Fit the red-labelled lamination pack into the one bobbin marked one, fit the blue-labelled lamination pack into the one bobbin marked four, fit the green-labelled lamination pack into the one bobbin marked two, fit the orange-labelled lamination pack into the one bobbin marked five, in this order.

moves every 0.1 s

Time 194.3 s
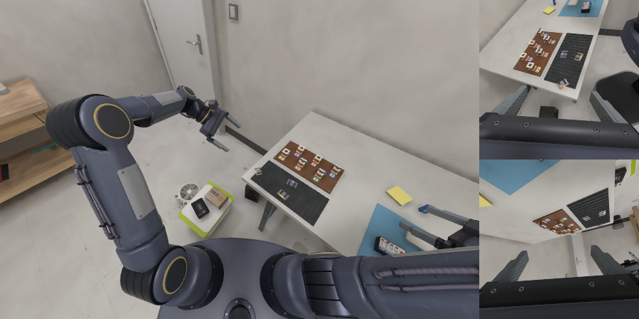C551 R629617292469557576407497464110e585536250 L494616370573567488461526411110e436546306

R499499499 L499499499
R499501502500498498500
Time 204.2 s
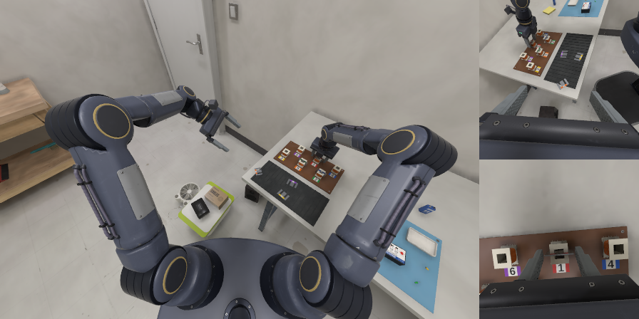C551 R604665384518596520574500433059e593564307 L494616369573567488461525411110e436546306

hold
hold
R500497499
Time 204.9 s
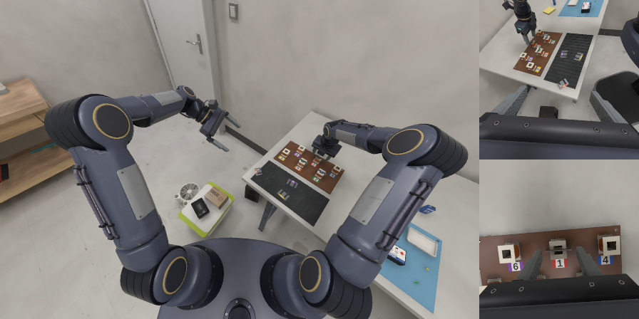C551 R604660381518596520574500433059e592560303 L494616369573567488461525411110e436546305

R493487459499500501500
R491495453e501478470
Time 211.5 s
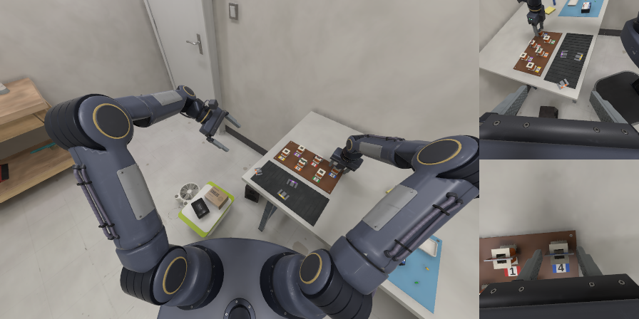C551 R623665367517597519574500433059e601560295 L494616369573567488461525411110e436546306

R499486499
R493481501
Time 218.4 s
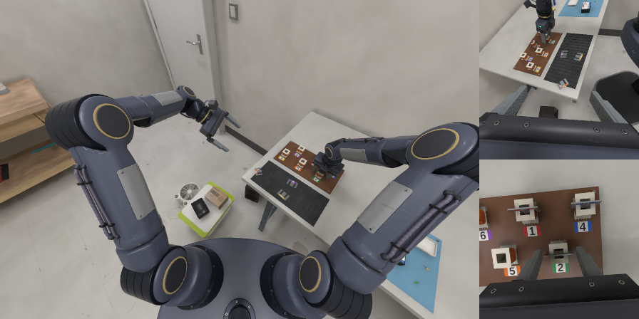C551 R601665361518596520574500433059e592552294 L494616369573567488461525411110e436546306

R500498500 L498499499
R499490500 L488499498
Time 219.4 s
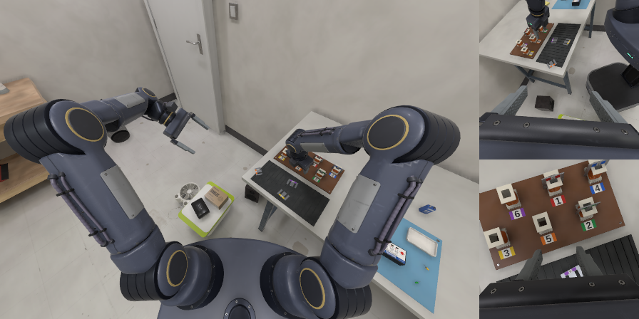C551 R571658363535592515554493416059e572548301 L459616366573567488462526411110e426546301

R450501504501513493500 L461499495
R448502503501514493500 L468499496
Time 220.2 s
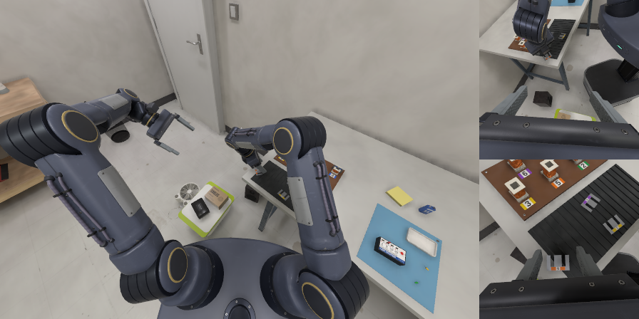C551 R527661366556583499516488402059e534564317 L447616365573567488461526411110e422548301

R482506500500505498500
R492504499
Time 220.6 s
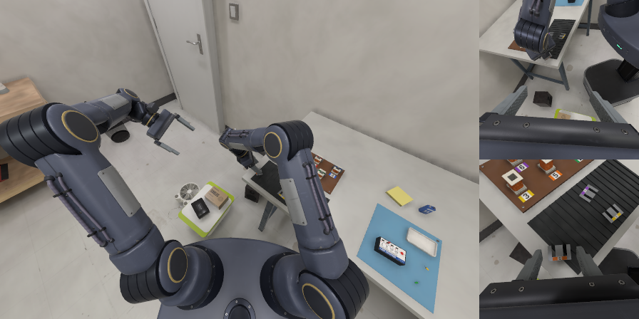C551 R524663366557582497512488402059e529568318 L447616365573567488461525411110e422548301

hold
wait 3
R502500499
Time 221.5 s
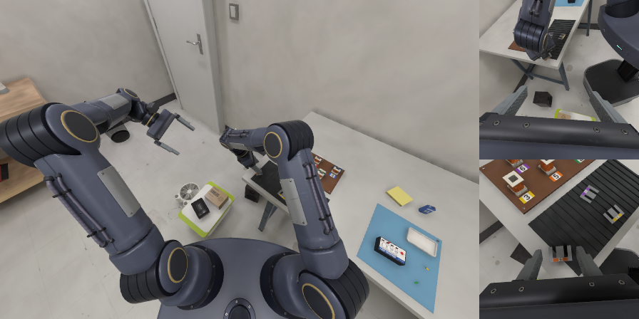C551 R524663367558582497512488401059e529568318 L447616365573567488461526411110e422548301

hold
R502504498
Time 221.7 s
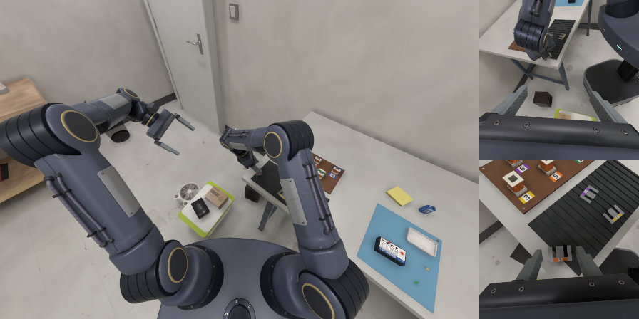C551 R524663367558582497512488401059e529568318 L447616365573567488461526411110e422548301

R504512497500500501500
R505516497
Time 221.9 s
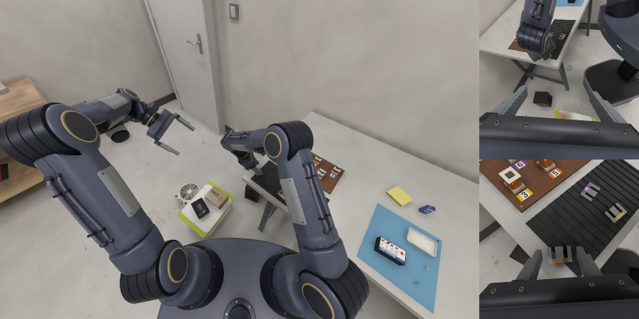C551 R525666366557582497512488401059e529569319 L447616365573567488461526411110e422548301

R503515497
R502510498
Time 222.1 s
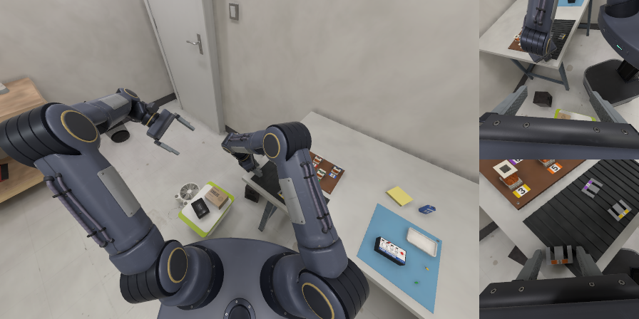C551 R526669366557582497512488401059e529570319 L447616365573567488461525411110e422548300

R501504499
hold
hold
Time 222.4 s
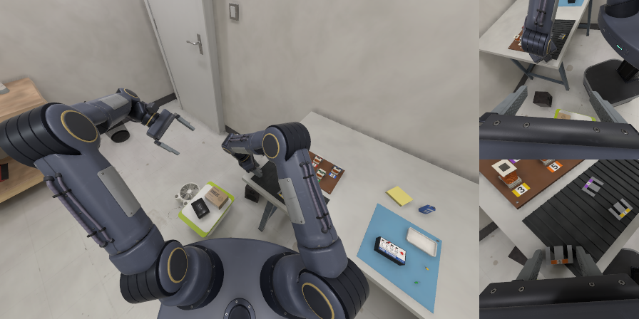C551 R526670366557582498512489401059e529571320 L447616365573567488461526411110e422548301

R501501499499500500478
hold
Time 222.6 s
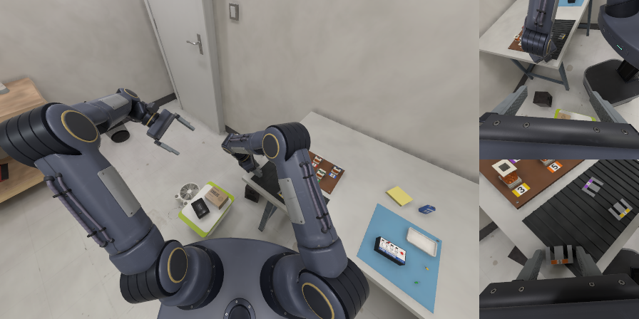C551 R526670366557582497512488401059e529571320 L447616365573567488461526411110e422548301

hold
hold
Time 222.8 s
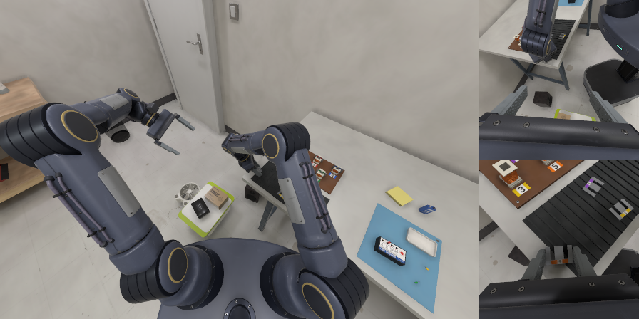C551 R526670366557582497512488401047e529571320 L447616365573567488461525411110e422548301

hold
hold
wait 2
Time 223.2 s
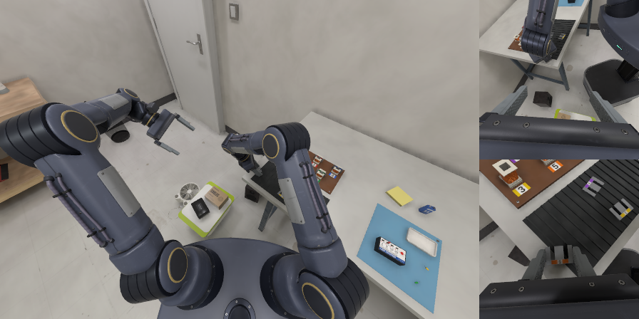C551 R526670366557582497512488401047e529571320 L447616365573567488461525411110e422548301

R501496498
R501492498
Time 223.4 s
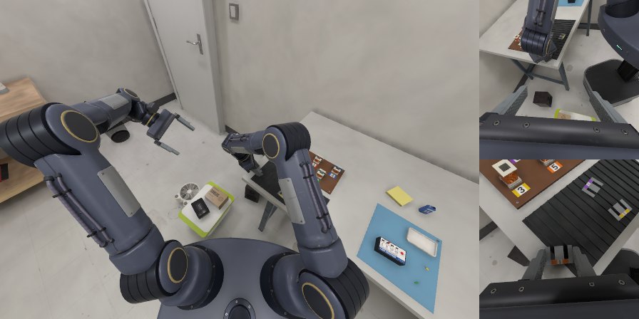C551 R526669366557582497512488402047e529571320 L447616365573567488461525411110e422548300

R501486499
R502483499500501501500
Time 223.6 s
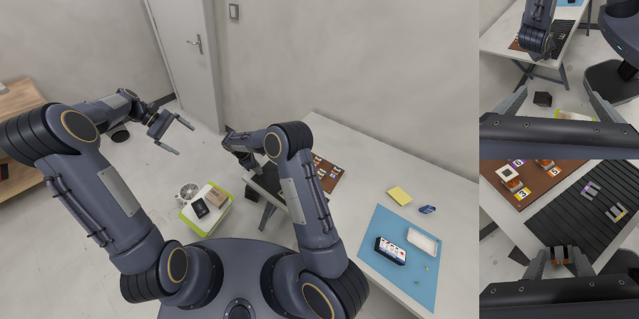C551 R526667366557582497512488402047e530569319 L447616365573567488461525411110e422548300

R505483500501503505500
R508485500502505509500
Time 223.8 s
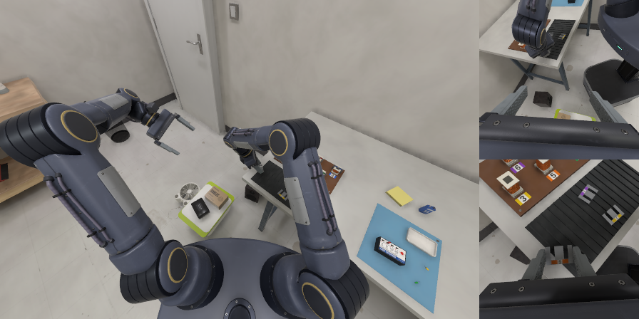C551 R527662366553585496510489401047e532566318 L447616365573567488461526411110e422548300

R512490500503507512500
R514495501503509515500
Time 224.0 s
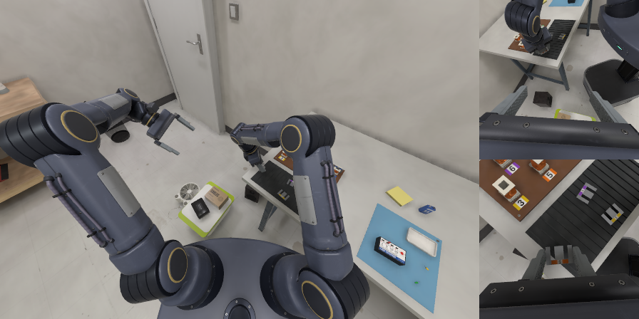C551 R530661366544590495505492400047e538562316 L447616365573567488461526411110e422548301

R514497502503509516500
R515497502504510516500
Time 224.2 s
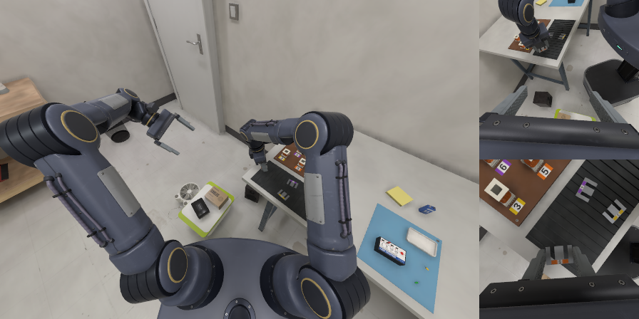C551 R532660367532595495499495400047e545560316 L447616365573567488461525411110e422548301

R514497501505510516500e538491494
R514497501505511516500
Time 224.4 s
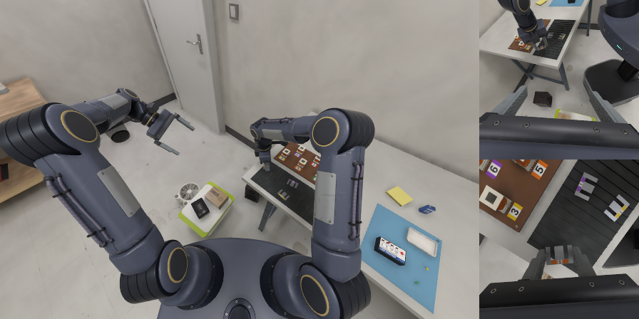C551 R535660367520598496491498400047e554557314 L447616365573567488461526411110e422548301

R514497501505511515500
R514497502505512514500
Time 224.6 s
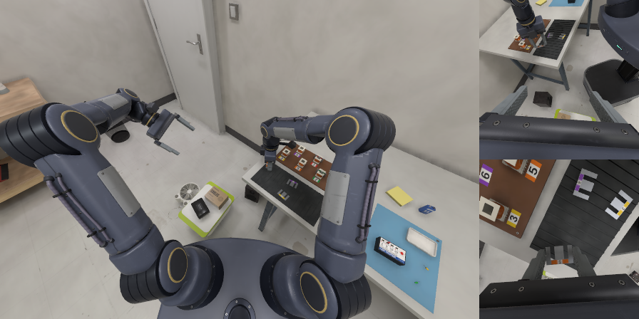C551 R538659368511599498485500401047e561556312 L447616365573567488461525411110e422548301

R513498501505512513500
R514498501505513513500
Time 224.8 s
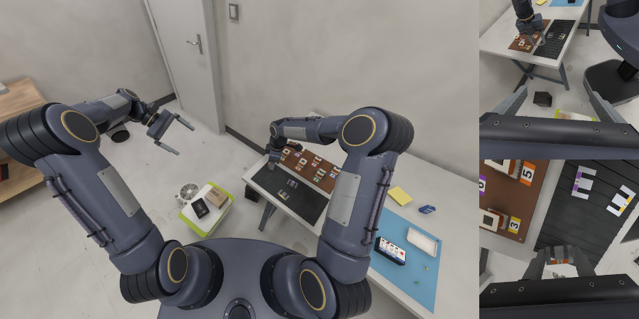C551 R541659368499600502473501404047e567554310 L447616365573567488461525411110e422548301

R513498501505513513500
R513498501506514512500
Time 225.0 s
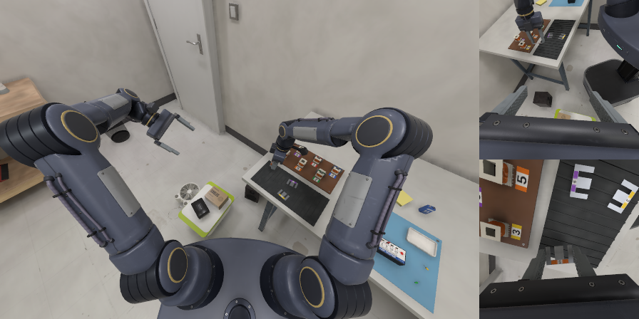C551 R543659369492600505466502406047e572553307 L447616365573567488461525411110e422548301

R513497502506515511500
R513497501506514511500
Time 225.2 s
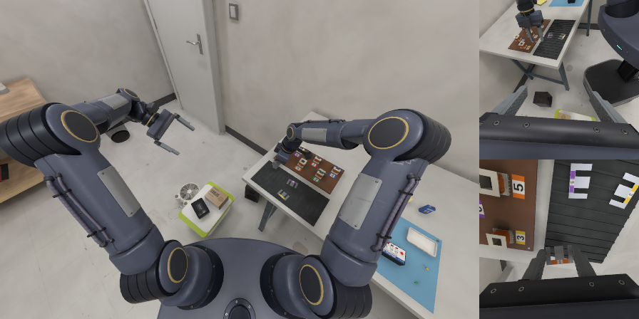C551 R547658370483598512452503412047e576552304 L447616365573567488461525411110e422548301

R513498501507515510500
R512498501507515509500
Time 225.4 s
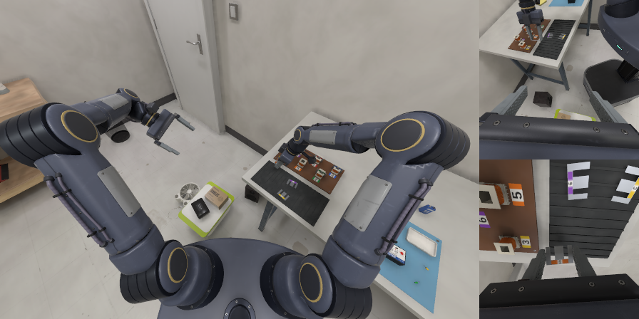C551 R549658370477595520442503418047e580552302 L447616365573567488461525411110e421548301

R512498501507515509500
R512498501507516509500
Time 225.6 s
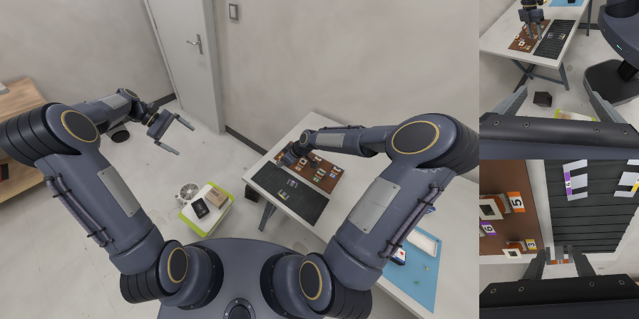C551 R552658370474592528433503426047e584551299 L447616365573567488461525411110e422548301

R512498501506516508500
R512498502506516507500
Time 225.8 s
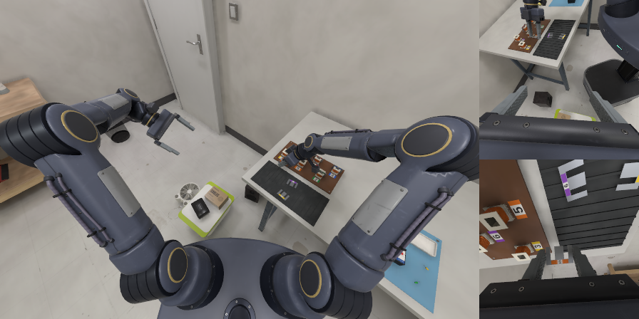C551 R555657371472589535424502435047e586550296 L447616365573567488461525411110e421548301

R511498502507516506500
R511498501507516506500
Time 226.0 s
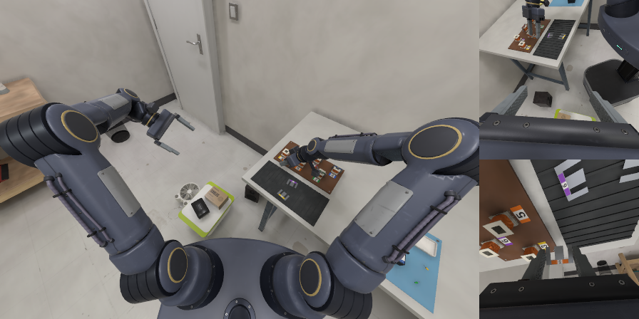C551 R557657372473586543417501445047e588550294 L447616365573567488461525411110e422548301

R512499501507517505500
R512498502507517505500
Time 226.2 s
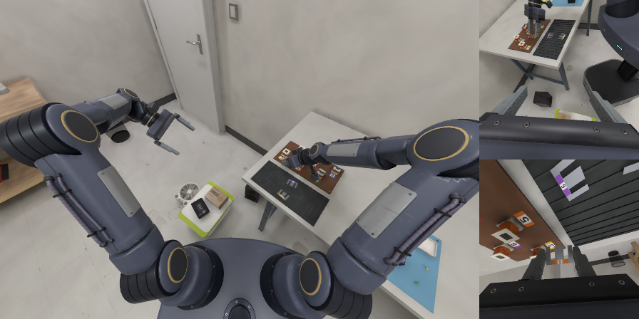C551 R560657372476583551410501456047e589549293 L447616365573567488461525411110e421548301

R511498502507517504500
R512499501507517503500
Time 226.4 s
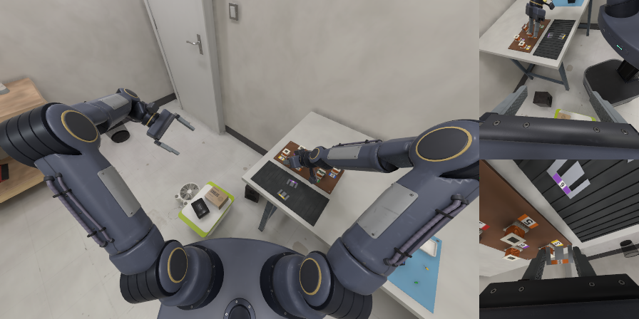C551 R561657373479580556406500465047e589549292 L447616365573567488461525411110e421548301

R511499501507517502500
R511498502507517502500
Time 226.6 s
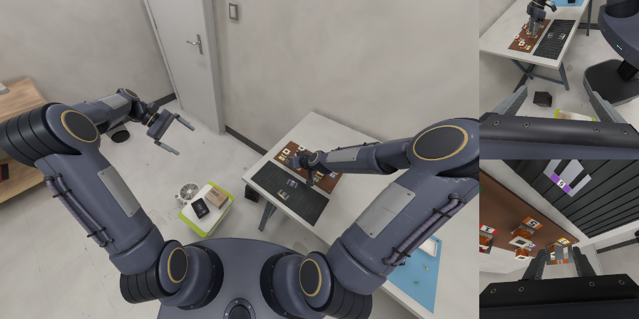C551 R565656373487575564402499481047e587548292 L447616365573567488461525411110e421548301

R511498502507518502500e485497507
R511499501507518501500e483498509
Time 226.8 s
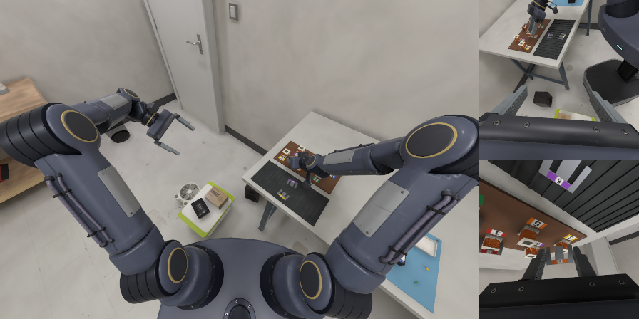C551 R567656374495572570400498495047e585548293 L447616365573567488461525411110e421548301

R511499501507517500500
R512499502507517499500
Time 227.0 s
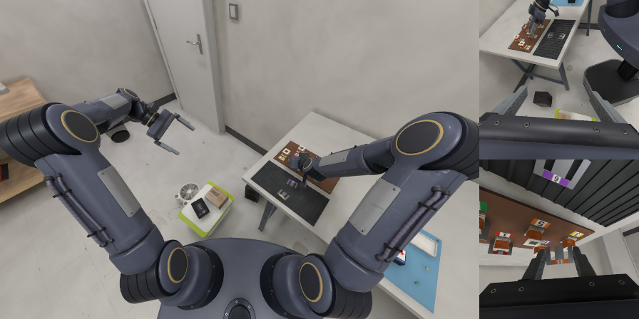C551 R569656374502569572400498505047e582547295 L447616365573567488461525411110e422548301

R512499502507518499500
R512499502506518498500
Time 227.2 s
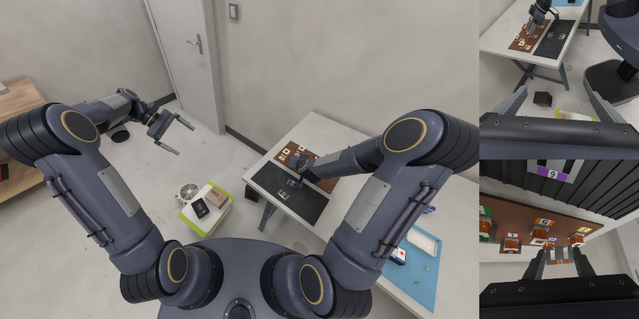C551 R572656375515564575402498521047e579548298 L447616365573567488461525411110e422548301

R512499502506518497500
R512499502506518497500
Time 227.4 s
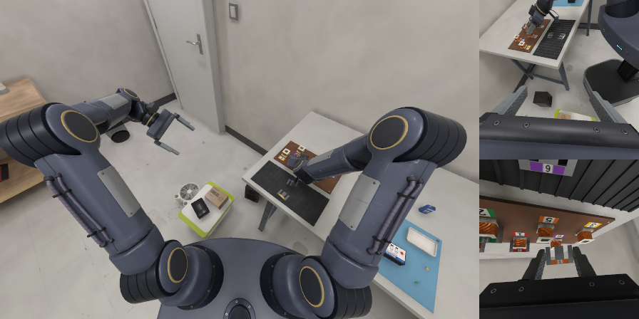C551 R575656376527560575406499535047e575549301 L447616365573567488461525411110e422548301

R511499501506518496500e477507517
R511499502506518496500e476508517
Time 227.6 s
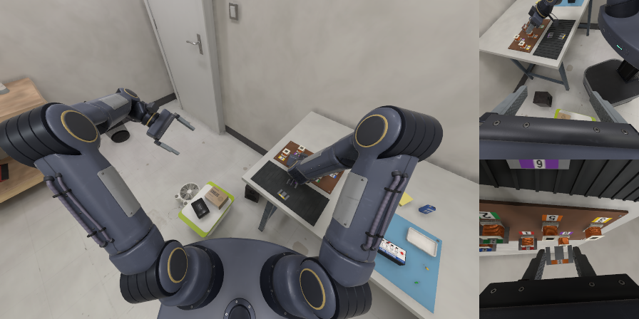C551 R577656376539556573412500547047e570550304 L447616365573567488461525411110e422548301

R511499502506517496500
R511500501505516496500
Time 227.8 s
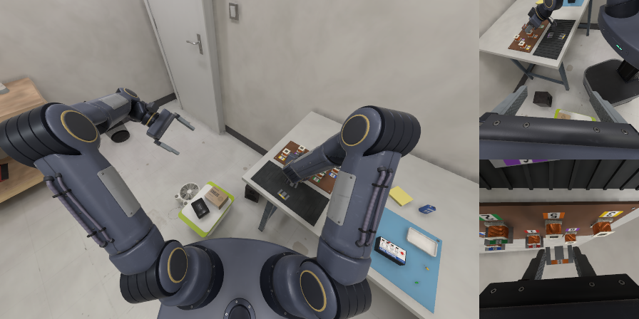C551 R579655377547553571417500556047e566552308 L447615365573567488461525411110e422548301

R507504500504511497500
R504507500502506498500
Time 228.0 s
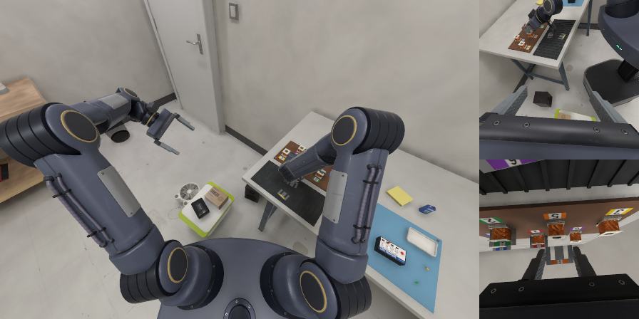C551 R581656377555549568422500563047e563555311 L447615365573567488461525411110e422548301

R502505500501503500500
R501502499
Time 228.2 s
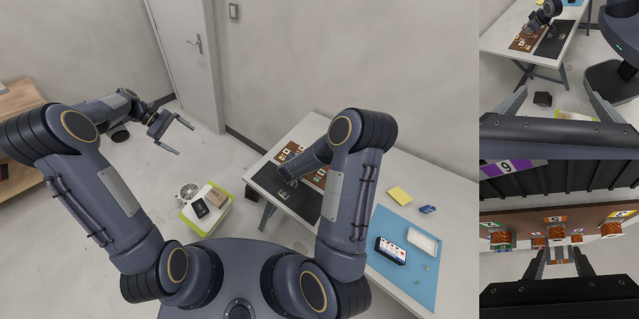C551 R581658377557549566424500565047e562556312 L447615365573567488461525411110e422548300

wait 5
R500499499
hold
hold
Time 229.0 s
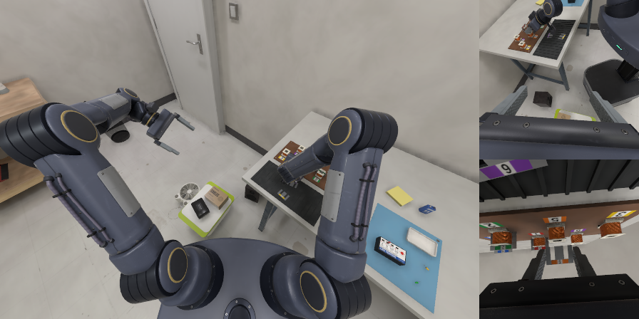C551 R581658377557549566424500565047e562556313 L447615365573567488461525411110e422548301

R500504500
R500508500
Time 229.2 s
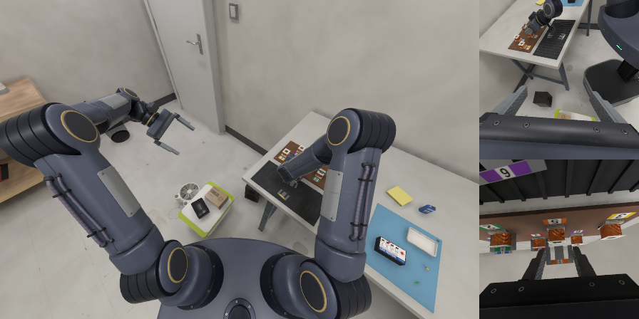C551 R581659377557549566424500565047e562557313 L447615365573567488461525411110e422548301

R501507499
R503503497
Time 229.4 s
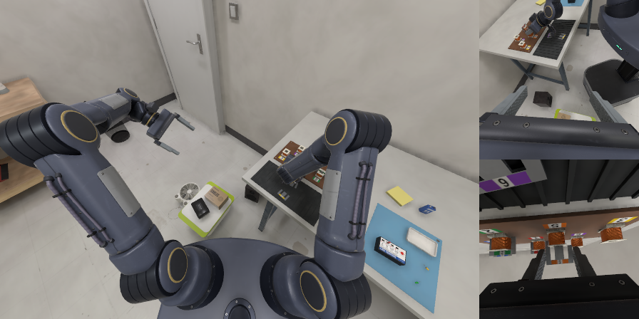C551 R581660377557549567424499565047e562558314 L447615365573567488461525411110e422548300

R503501496499500500500
R503501496
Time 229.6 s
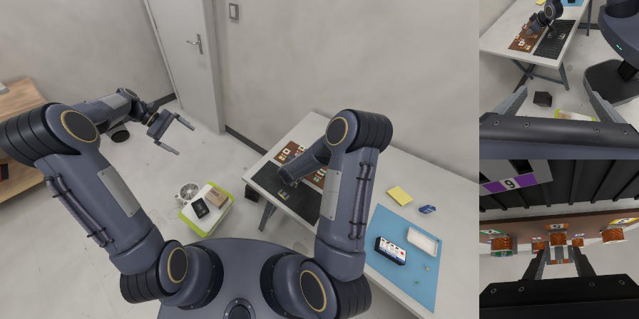C551 R582661377556549567424500565047e562558314 L447615365573567488461525411110e422548301

R502500498
R500500500
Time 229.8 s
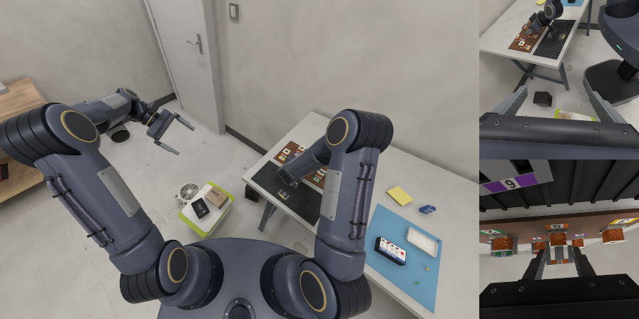C551 R582661377556549566424500565047e563558314 L447615365573567488461525411110e422548301

R498501501
R497501502
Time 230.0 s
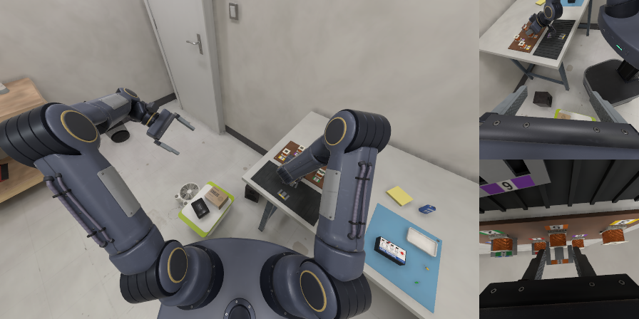C551 R582661377557549566424500565047e562559315 L447615365573567488461525411110e422548301

R498501501
R500502499
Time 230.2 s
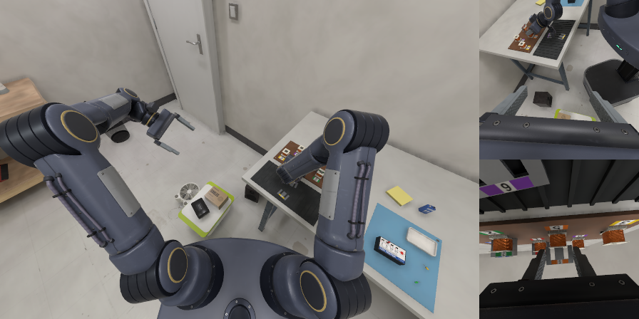C551 R581661377557549566424501566047e561559315 L447615365573567488461526411110e422548301

hold
R500501499
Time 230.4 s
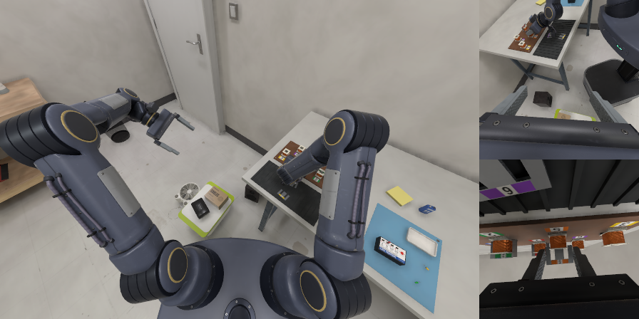C551 R582662377557549566424500565047e562559315 L447615365573567488461525411110e422548301

hold
hold
R500503499
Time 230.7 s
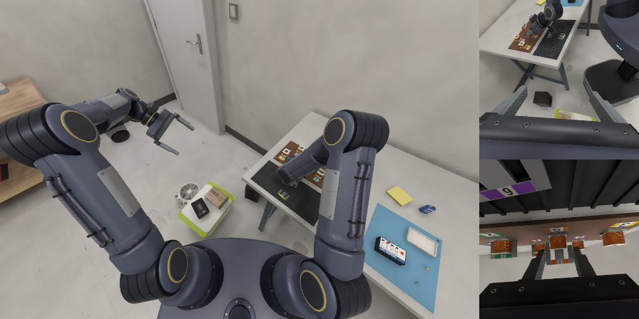C551 R582662377557549566424500565047e562559315 L447615365573567488461525411110e422548301

R500508499
R500509499
